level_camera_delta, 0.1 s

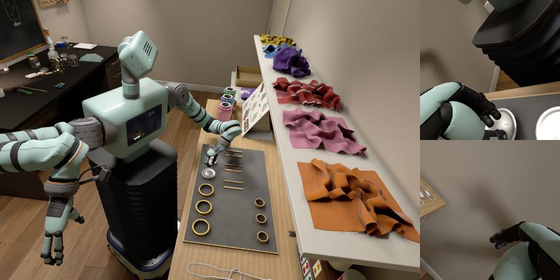R -283 531 291, 0 100 0, -10 0 -100, 81, tips 13 -10 103, 18 89 104, 3 90 105. L 63 785 844, -2 100 0, 78 1 62, 13, tips 13 -27 104, 20 -52 105, 5 -52 105. Base. Camera 852, 4 61 79, 100 -7 0

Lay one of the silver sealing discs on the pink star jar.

R500500500 L490505475499507499499t500500500i500500500m500499500 B500500500
